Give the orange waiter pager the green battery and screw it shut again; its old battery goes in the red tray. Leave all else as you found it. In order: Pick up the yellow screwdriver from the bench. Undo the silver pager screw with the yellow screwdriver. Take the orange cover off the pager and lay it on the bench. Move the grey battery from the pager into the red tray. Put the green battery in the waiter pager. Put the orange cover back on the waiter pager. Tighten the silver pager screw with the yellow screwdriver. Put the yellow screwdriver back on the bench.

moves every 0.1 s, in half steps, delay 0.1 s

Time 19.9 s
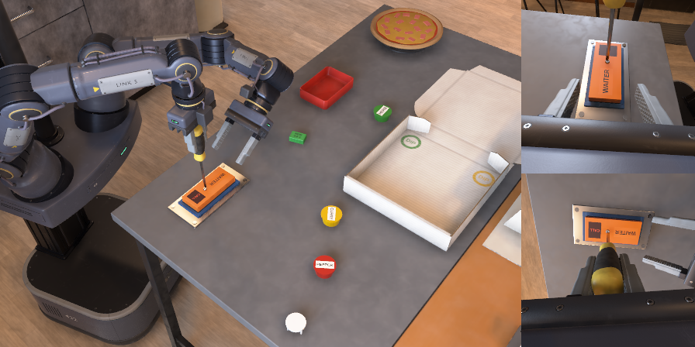C547 R458723480500600500570500571029e381665463 L472748496445557438425500566072e463736595

R498498500500624500500
R498498500500624500500e499494516
R498498500500622500500
R498500500500610500500
R498502502500590498500
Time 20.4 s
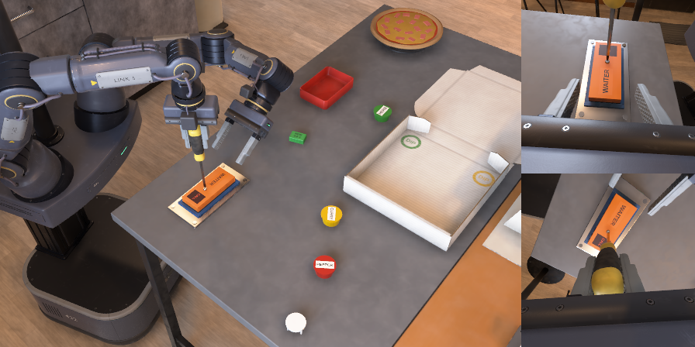C547 R458723480500600500596500471029e380662468 L472748496445557438425500566072e463736595

R498502500500552498500
R496498499500520500500
hold
hold
hold
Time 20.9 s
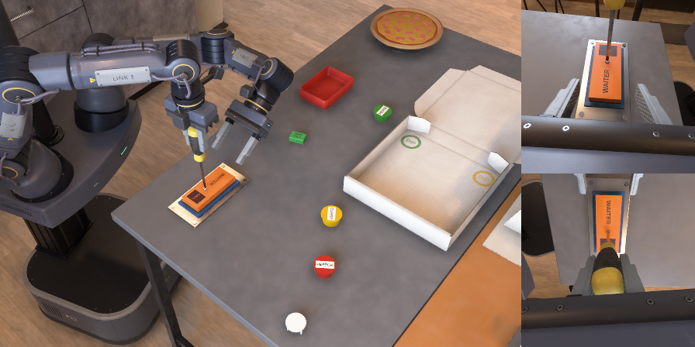C547 R458723480500600500582500443029e380662470 L472748496445557438425500566072e463736595

R496500501
R496506501
R496510501500492500500
R498508500500452500500
R498504500500406500500
R498504500500380500500
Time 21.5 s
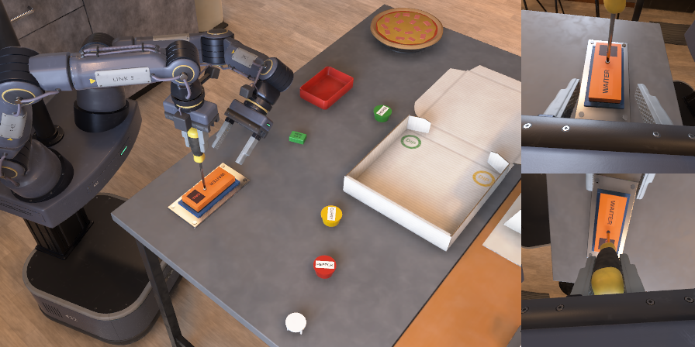C547 R458724480500600500596500471029e380662468 L472748496445557438425500566072e463736595

R498504500500372500500e508516473
R498504500500374500500
R498504500502372500500
R498504500502372500500
R498504500500372500500
